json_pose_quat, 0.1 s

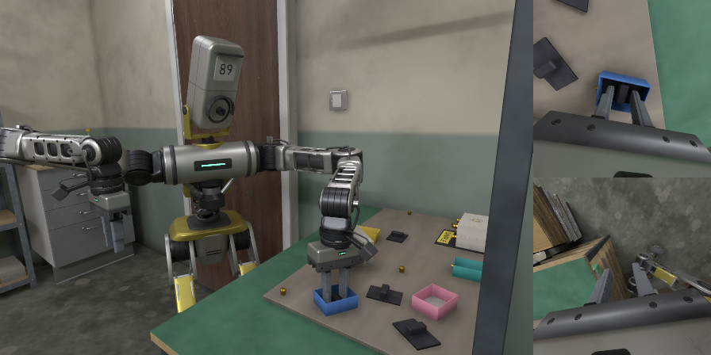R 350 -270 155, 0 0 -100, -89 -45 0, 36. L 546 173 36, 0 0 -100, 0 -100 0, 29. Base. Camera 1077 -159 434, -92 32 -21, 33 94 -3
{"right": {"position": [0.350, -0.270, 0.155], "rotation": [0.001, 0.852, -0.524, 0.000], "gripper": 0.036}, "left": {"position": [0.546, 0.173, 0.036], "rotation": [0.001, 1.000, 0.000, -0.002], "gripper": 0.029}, "base": [0.000, 0.000, 0.000]}

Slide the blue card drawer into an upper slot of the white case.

{"left": {"position": [0.546, 0.174, 0.063], "rotation": [0.016, 0.998, 0.055, -0.003]}}
